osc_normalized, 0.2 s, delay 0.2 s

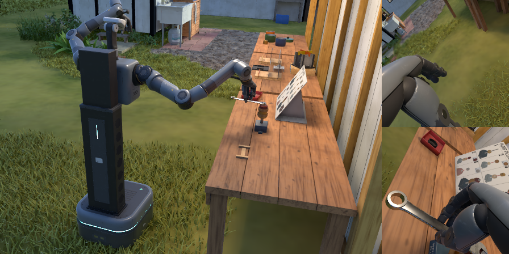R 183 -787 1012, -4 -7 -100, 97 -26 -2, 12, tips 16 31 124, 25 58 124, 6 60 123, -14 43 57. L 575 186 1254, 0 -1 -100, -100 -1 0, 96, tips 17 13 122, 29 -106 123, 6 -107 125, -18 -107 121. Base. Camera -1835 -1080 1719, 87 27 -41, 31 -95 4

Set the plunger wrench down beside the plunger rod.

[0.025, -0.001, -0.003, 0.016, 0.004, -0.011, 0.99, 0.000, 0.000, 0.000, 0.000, 0.000, 0.000, 0.000, -0.006, -0.004, 0.000, 0.000, 0.000, -0.007, 0.008, 0.003, 0.000, 0.000, 0.000, -1.00, 0.000, 0.000, 0.000, 0.000, 0.000, 0.000, 0.000, 0.000, 0.000, 0.000, 0.000, 0.000, -0.001, 0.000, -0.002]
